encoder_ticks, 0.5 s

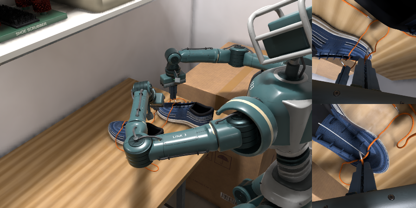R joints 83 5 -79 64 79 -97 78, 536 0 116, -1 -1 -100, 36 93 -1, 2. L joints 75 54 -75 104 95 -60 -12, 506 143 141, 24 -55 -80, 86 51 -9, 2. Torso joints 373. Base. Camera -278 889 919, 59 -56 -57, -70 -71 -3
2994,2109,1151,2773,2950,946,2935,2,2906,2661,1198,3230,3126,1361,1916,2,373,0,0,2048

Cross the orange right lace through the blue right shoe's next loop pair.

2987,2109,1125,2828,2893,962,3063,0,2906,2661,1198,3230,3126,1361,1916,0,373,0,0,2048
